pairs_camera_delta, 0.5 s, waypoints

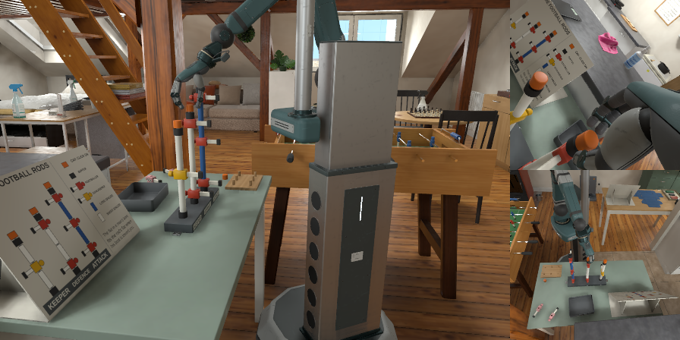R -207 -207 1197, 0 96 28, -97 7 -25, 35, tips 15 21 124, 21 72 125, 4 71 125. Base. Camera 504, 0 -96 -28

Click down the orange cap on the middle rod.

position x=+1 y=-10 z=-3 grip=-1 thumb thumb_x=+0 thumb_y=+0 thumb_z=+0 index index_x=+0 index_y=-1 index_z=+0 middle middle_x=+0 middle_y=+0 middle_z=+0 | base forward=+0 left=+0 turn_left=+0.0
